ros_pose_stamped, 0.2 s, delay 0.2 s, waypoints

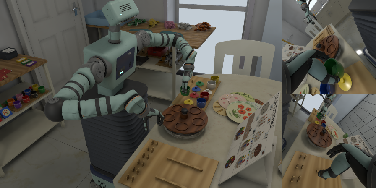R 420 -286 941, 0 0 -100, 51 86 0, 52, tips 13 7 105, 20 72 105, 5 72 105. L 402 177 867, 0 1 -100, -25 97 1, 48, tips 13 -8 105, 21 -68 105, 6 -69 105. Base. Camera 819 -1021 1637, -44 72 -53, 87 48 -7
right_pose: {position: {x: 0.4196, y: -0.2856, z: 0.9414}, orientation: {x: -0.264, y: -0.965, z: 0.001, w: 0.001}}
right_gripper: {position: 0.0519}
right_thumb: {thumb_x: 0.0127, thumb_y: 0.0071, thumb_z: 0.1045}
right_index: {index_x: 0.0197, index_y: 0.0715, index_z: 0.1053}
right_middle: {middle_x: 0.0048, middle_y: 0.0717, middle_z: 0.1051}
left_pose: {position: {x: 0.4023, y: 0.1767, z: 0.8668}, orientation: {x: 0.124, y: -0.992, z: -0.004, w: 0.001}}
left_gripper: {position: 0.0483}
left_thumb: {thumb_x: 0.0128, thumb_y: -0.0080, thumb_z: 0.1046}
left_index: {index_x: 0.0205, index_y: -0.0685, index_z: 0.1052}
left_middle: {middle_x: 0.0057, middle_y: -0.0692, middle_z: 0.1053}
base: {forward: 0.0000, left: 0.0000, turn_left: 0.000}

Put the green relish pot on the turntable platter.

right_pose: {position: {x: 0.4198, y: -0.2866, z: 0.9410}, orientation: {x: -0.264, y: -0.965, z: 0.001, w: 0.001}}
right_gripper: {position: 0.0518}
right_thumb: {thumb_x: 0.0126, thumb_y: 0.0068, thumb_z: 0.1045}
right_index: {index_x: 0.0206, index_y: 0.0724, index_z: 0.1053}
right_middle: {middle_x: 0.0048, middle_y: 0.0719, middle_z: 0.1051}
left_pose: {position: {x: 0.4080, y: 0.0488, z: 0.8663}, orientation: {x: 0.123, y: -0.992, z: -0.001, w: 0.000}}
left_gripper: {position: 0.0333}
left_thumb: {thumb_x: 0.0137, thumb_y: -0.0232, thumb_z: 0.1034}
left_index: {index_x: 0.0199, index_y: -0.0614, index_z: 0.1045}
left_middle: {middle_x: 0.0056, middle_y: -0.0619, middle_z: 0.1042}
base: {forward: 0.0001, left: 0.0000, turn_left: 0.000}
